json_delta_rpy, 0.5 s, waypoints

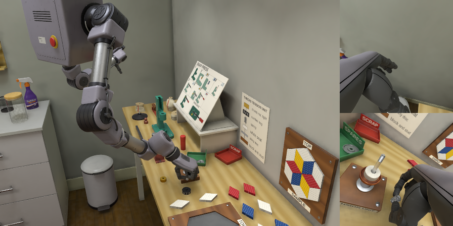R 171 -451 34, 0 0 -100, 64 -77 0, 3, tips 15 30 108, 21 54 110, 5 44 68, -12 41 60, -27 39 54. L 546 418 301, 38 6 -92, 2 -100 -5, 96, tips 15 12 123, 26 -105 124, 5 -106 125, -16 -106 122, -40 -102 103. Camera -637 -1060 779, 70 60 -40, 64 -77 -4

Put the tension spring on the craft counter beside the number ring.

{"right": {"position": {"x": -3.8, "y": -3.4, "z": -31.4}, "rotation": {"roll": 0.0, "pitch": 0.0, "yaw": -1.5}, "grip": 0.00, "thumb": {"thumb_x": 0.8, "thumb_y": 2.9, "thumb_z": -0.3}, "index": {"index_x": -0.9, "index_y": -4.8, "index_z": -2.6}, "middle": {"middle_x": 0.0, "middle_y": 0.0, "middle_z": -0.4}, "ring": {"ring_x": 0.0, "ring_y": -0.1, "ring_z": -0.5}, "little": {"little_x": 0.2, "little_y": -0.1, "little_z": -1.4}}, "left": {"position": {"x": 0.1, "y": 0.1, "z": 0.1}, "rotation": {"roll": 0.0, "pitch": 0.0, "yaw": 0.2}}}
